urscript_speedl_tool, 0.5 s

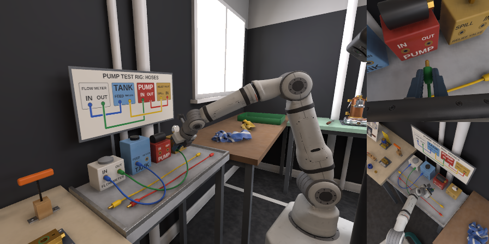R -43 305 833, -41 74 53, 79 -1 61, 16. Camera 391, 0 20 98, 100 2 0

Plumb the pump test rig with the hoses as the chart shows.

speedl(in_tool([-0.012, -0.060, 0.057, 0.32, -0.01, -0.36]), a=5)
rq_move(254)
